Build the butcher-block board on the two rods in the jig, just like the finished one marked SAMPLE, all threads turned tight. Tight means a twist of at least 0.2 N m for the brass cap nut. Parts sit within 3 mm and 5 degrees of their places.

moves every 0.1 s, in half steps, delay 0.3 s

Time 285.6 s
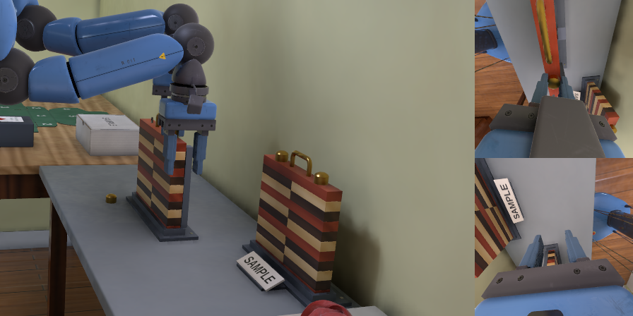C513 R482582568499600500407499464044e406541552 L473575620500600500599500486025e395527636

L497500500500610500500
L498500501500608500500
L498500501500608500500
L498500501498610501500
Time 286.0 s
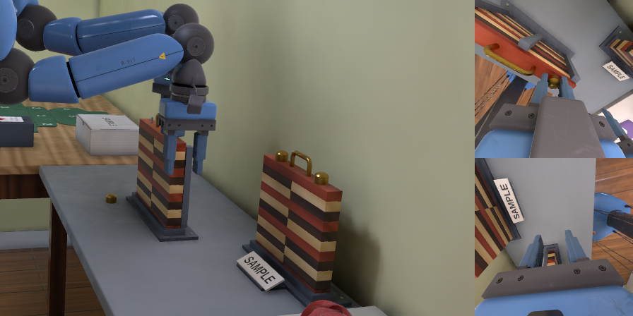C513 R482582568499600500407499464044e406541552 L473575619499600500564500423025e395527636

L498500501498610501500
L498500501500610500500
L498500501500610500500
L498500501500610500500
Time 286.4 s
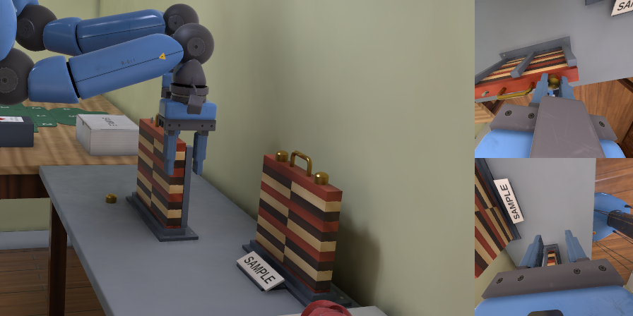C513 R482582567499600500407499464044e406541552 L473575619499600500476500403025e395526636

L498500501500608500500
L498500501500610500500
L498500501498610501500
L498500501498610501500
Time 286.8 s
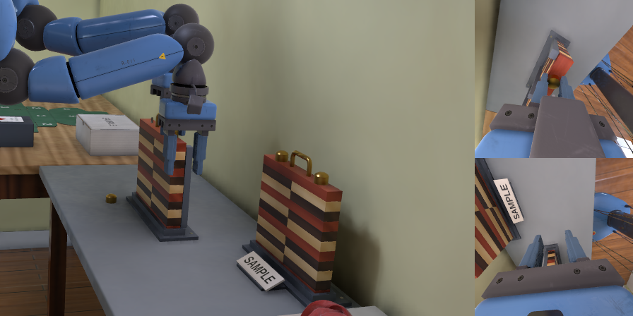C513 R482582567499600500407499464044e406541552 L473575619500600501412500453025e395526636

L498500501500610500500
L500500503500608500500
L500500503500608500500
L500500503500610500500
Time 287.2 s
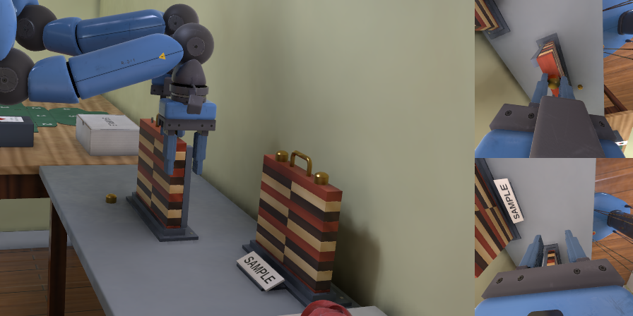C513 R482582568499600500407499464044e406541552 L473575619500600500403500524025e395527636

L498500501500606500500
L498500501500590500500
L500500500500570500500
L500500500500540500500
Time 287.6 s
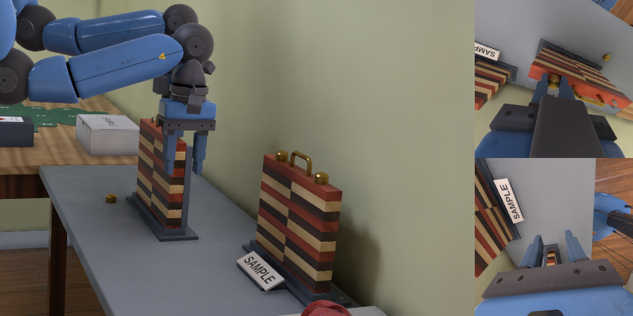C513 R482582568499600500407499464044e406541552 L473575619500600500453500588025e395527636

hold
L500500500500502500500
hold
L500500500500500500510
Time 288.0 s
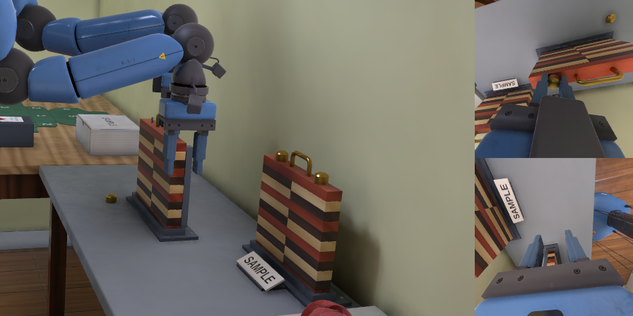C513 R482582568499600500407499464044e406541552 L472575619500600500504500600025e395527636

L500500500500500500506
hold
hold
L500498500500496500500
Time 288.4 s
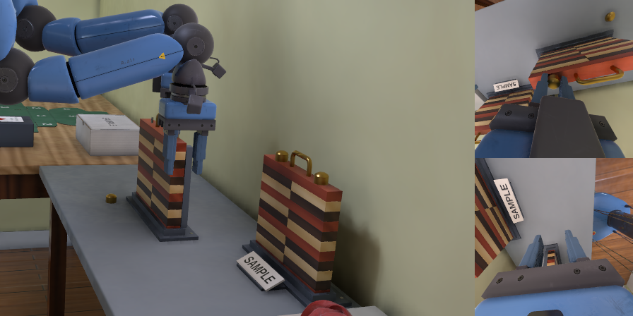C513 R482582568499600500407499464044e406541552 L472575619500600500505500600032e395527636

L500498500500472500500
L500498500500444500500
L498500501500418500500
L498500501500400500500
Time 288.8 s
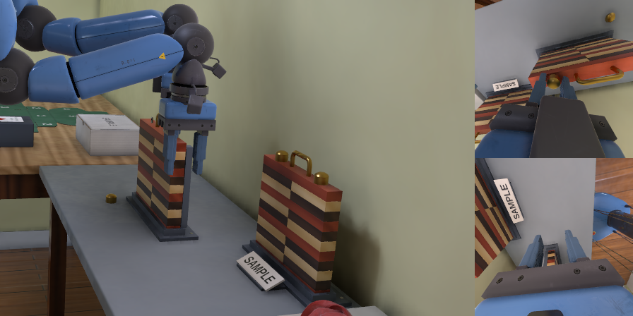C513 R482582568499600500407499464044e406541552 L473575619500600500501500600031e395527636

L500500500500392500500
L500498500500390500500
L500498500500390500500
L500500500500390500500
